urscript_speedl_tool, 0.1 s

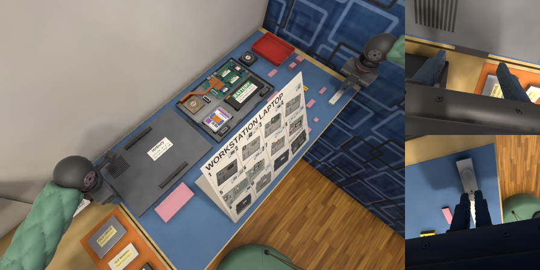R 559 756 560, 0 100 0, 71 0 -70, 9. L -319 725 144, 0 100 0, 71 0 -70, 80. Base. Camera 793, -2 90 43, 100 2 0

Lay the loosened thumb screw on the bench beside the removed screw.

speedl(in_tool([-0.001, -0.006, 0.033, 0.00, 0.00, 0.00]), a=5) # right
rq_move(255) # right
speedl(in_tool([0.001, -0.005, 0.004, 0.00, 0.00, 0.00]), a=5) # left
rq_move(69) # left
set_base([0.000, 0.000, 0.00])
